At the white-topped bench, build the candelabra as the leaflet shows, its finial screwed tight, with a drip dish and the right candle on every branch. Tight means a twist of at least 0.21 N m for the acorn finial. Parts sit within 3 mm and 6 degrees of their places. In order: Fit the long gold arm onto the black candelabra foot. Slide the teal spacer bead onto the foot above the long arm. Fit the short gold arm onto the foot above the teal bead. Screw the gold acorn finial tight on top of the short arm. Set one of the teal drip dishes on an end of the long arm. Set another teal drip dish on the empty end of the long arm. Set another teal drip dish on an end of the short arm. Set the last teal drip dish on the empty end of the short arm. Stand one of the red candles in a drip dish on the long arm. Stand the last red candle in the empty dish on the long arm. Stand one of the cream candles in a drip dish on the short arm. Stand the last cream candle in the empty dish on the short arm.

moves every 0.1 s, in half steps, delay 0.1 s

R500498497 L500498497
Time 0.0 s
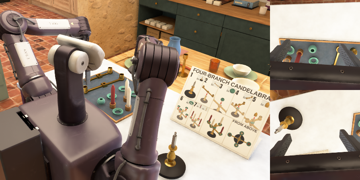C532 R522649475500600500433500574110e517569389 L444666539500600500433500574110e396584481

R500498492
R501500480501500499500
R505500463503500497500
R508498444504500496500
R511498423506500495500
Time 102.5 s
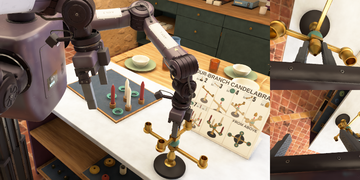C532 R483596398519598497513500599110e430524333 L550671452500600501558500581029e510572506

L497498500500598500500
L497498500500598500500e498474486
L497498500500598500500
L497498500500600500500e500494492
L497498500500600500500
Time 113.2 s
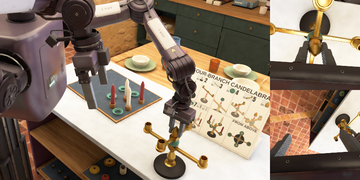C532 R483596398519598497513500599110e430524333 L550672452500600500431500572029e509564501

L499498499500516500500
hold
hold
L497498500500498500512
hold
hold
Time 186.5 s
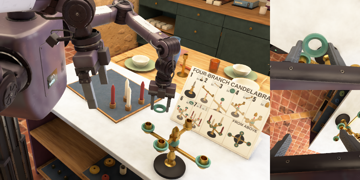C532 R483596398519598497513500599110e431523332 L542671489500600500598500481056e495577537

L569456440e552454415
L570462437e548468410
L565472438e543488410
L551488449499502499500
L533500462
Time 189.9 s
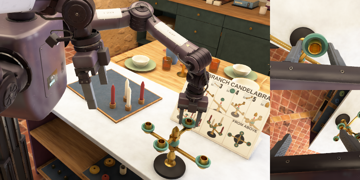C532 R483596398519598497513500599110e431523332 L566672468500600500598500481056e509576509

L497504500
L497502500
hold
hold
hold
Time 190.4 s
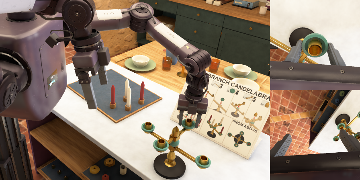C532 R483596398519598497513500599110e431523332 L566673468500600500598500481056e509577509

L496498501500500500514
hold
hold
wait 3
L497494500
L497484500
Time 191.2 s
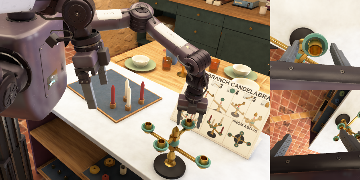C532 R483596398519598497513500599110e431523332 L566673468500600500598500481070e509576509

L496470504
L492458512500498500500
L483454529499496501500
L472458552496492501500
L464472573493490501500e464482576
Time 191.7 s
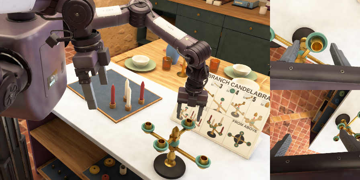C532 R483596397519598498513500599110e431523332 L563664472500600499599500483070e506571519

L458486587490488501500
L455494590489484502470
L455500590489484502500
L455504590490486501500
L456506588492486500500
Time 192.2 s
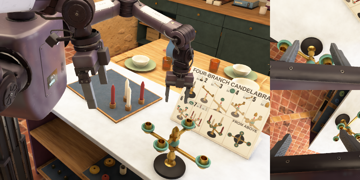C532 R483596398519598497513500599110e431523332 L552661497500599489600500496070e489572543

L456504588492484500500
L455504587490486501500
L455504587490486501500
L456504588492484500500
L456504588492484500500
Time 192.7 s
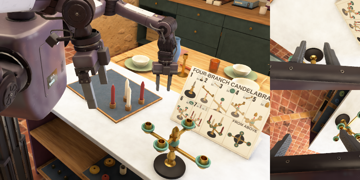C532 R483596398519598497513500599110e431523332 L540663522502598480599500511040e468578558

L456504588490486498500
L458504587490486498500
L456506588490484498500
L459510586492486497500
L462514580493486498500
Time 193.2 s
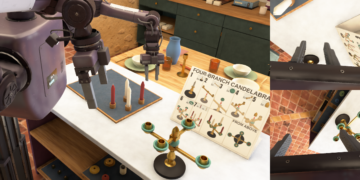C532 R483596398519598497513500599110e431523332 L529665548508595471597500525040e450583564

L469516564494490500500
L477518543496494498500
L486516526499496499500
L492514512
L496508501
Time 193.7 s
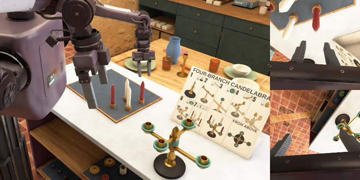C532 R483596398519598497513500599110e431523332 L523670562511594467595500532040e447584564

L496502498
hold
hold
L499498499
L499506499
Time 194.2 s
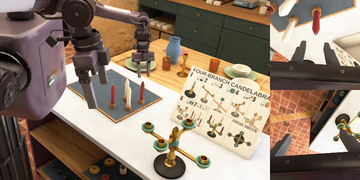C532 R483596398519598497513500599110e431523332 L523671562511594468595500532040e447584564

L497524500
L497544500
L497560500
L497566500
L497566500
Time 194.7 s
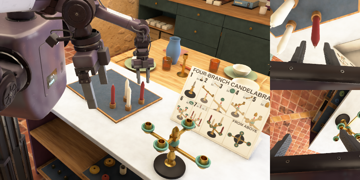C532 R483596398519598497513500599110e431523332 L523685562510594468595501532040e452584563

L497554497
L497538497
L497522500
L499512499
L497506497
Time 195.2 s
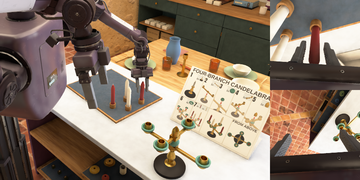C532 R483596398519598497513500599110e431523332 L523695562511594468595500532040e456585562

hold
hold
L497498500500500500460
hold
hold
hold
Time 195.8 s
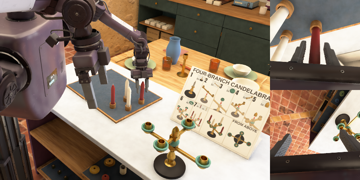C532 R483596398519598497513500599110e431523332 L523696562511594468595500532040e457585562

hold
hold
hold
hold
L499496499
L499490499
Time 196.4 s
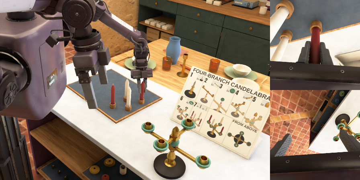C532 R483596398519598497513500599110e431523332 L523696562511594468595500532020e457585562

L497482497
L497472497
L497462497
L497446494
L498432489
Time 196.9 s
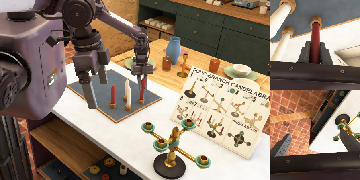C532 R483596398519598497513500599110e431523332 L523687562511594468595500532020e452585563

L504424472500498500500
L511422450
L518430430500496500500
L524442416500494500500
L527456408499494501500
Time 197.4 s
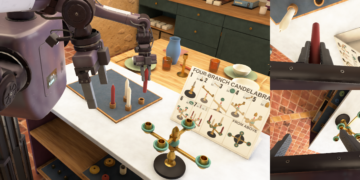C532 R483596398519598497513500599110e431523332 L527668547512594469593500536020e446584564

L530464405499496501500
L532470404500496500500
L533472402500494500500
L530474402499494499500
L532474401499494499500
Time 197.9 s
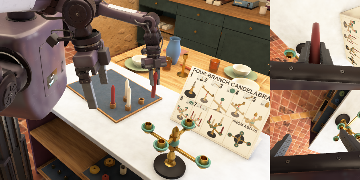C532 R483596398519598497513500599110e431523332 L536660521514594469591500540020e456582562

L533476402500494500500
Re501498504 L533476402500494500500e566480475
L533476402500494500500
L534474404
L534476404499496499500
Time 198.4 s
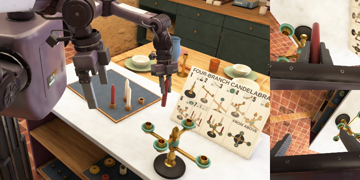C532 R483596398519598497513500599110e430523332 L546654493515594470589500545020e474578555

L534476404499494499500
L534476404500494500500
L536476403500494500500e571478435
L537476404500494500500
L536476405500494497500
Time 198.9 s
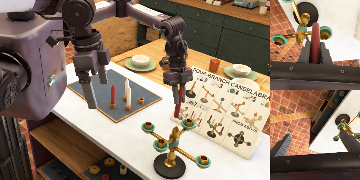C532 R483596398519598497513500599110e430523333 L557648467516594471586501550020e493573539

L536480405500494497500
L539484406500494500500
L540492404500494500500
L541504406
L541520414499498499500e536504405
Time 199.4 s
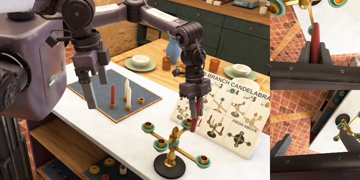C532 R483596398519598497513500599110e430523333 L567645443518594472584501555020e505572521

L540532425499498499500
L531538451
L520536471
L512526489
L504514499
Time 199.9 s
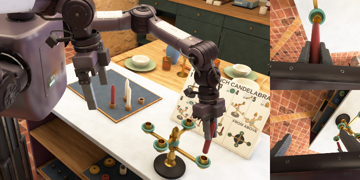C532 R483596397519598497513500599110e430523332 L576655426518594472583500555020e511576499

L499506501
hold
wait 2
L497502503
L496506504
L496508504
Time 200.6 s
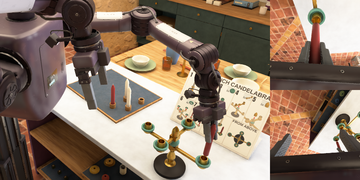C532 R483596397519598497513500599110e430523332 L576656427519594472583500555020e511577499

L497508503499500499500
L497508503
L496508504
L497508503
L496508501
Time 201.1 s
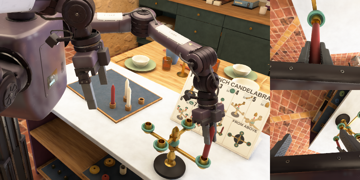C532 R483596398519598497513500599110e430523332 L576659427519594471583500555020e511579500

L496508501
L499508501
L499508501
L497508500
L496510501
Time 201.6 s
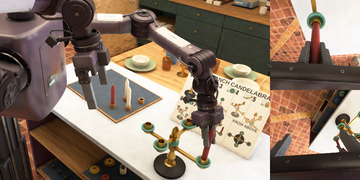C532 R483596398519598497513500599110e430523332 L576662427519594471583500555020e512580499

L497510503
L499508501
L499508501
L497508500
L497508500
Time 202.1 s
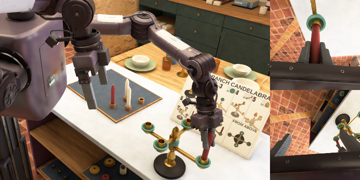C532 R483596398519598497513500599110e430523332 L576665427519594471583500555020e512582499

L497508503
L497508503
L497506500
L497504500
hold
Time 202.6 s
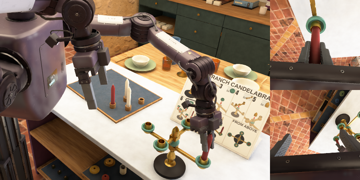C532 R483596398519598497513500599110e430523332 L576667427519594471583500555020e512583499

hold
hold
L497498503500500500514
hold
hold
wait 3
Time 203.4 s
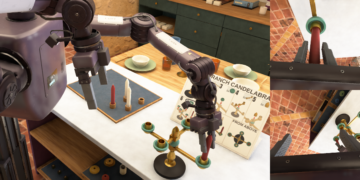C532 R483596398519598497513500599110e430523332 L576668427519594471583500555034e512583499

L497494500
L497486500
L496478504
L491476511
L479472524
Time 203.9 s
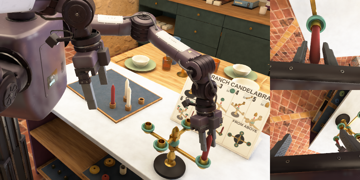C532 R483596397519598497513500599110e430523332 L576664428519594471583500555034e511581501

L467468547e487478560
L456470564e479478575
L445476577
L439484582
L435496583503500503500
